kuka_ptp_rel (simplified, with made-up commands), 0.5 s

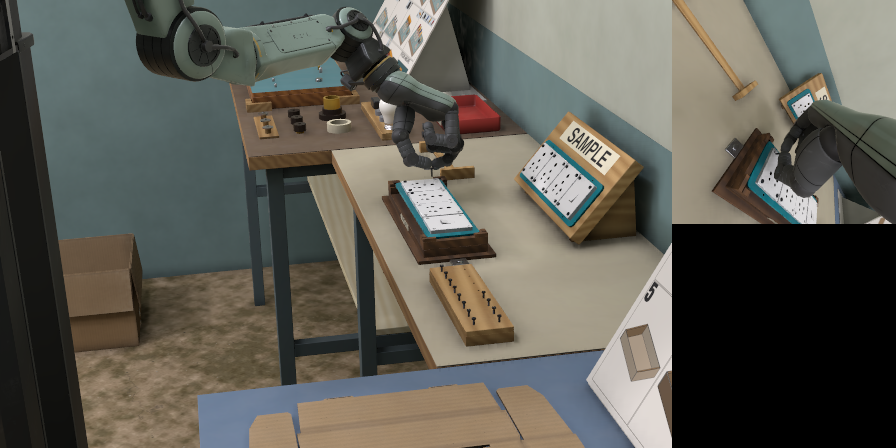R joints -53 13 76 -43 -75 37, 500 320 58, 10 -43 -90, 97 24 0, 0, tips 22 47 129, 25 65 131, 8 52 85, -14 49 76. Torso joints 794. Base. Camera 528 -1388 619, -10 93 -36, 99 9 -4

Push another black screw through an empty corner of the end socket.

PTP_REL {A1 0.34, A2 0.52, A3 -0.81, A4 0.18, A5 0.37, A6 -0.05}
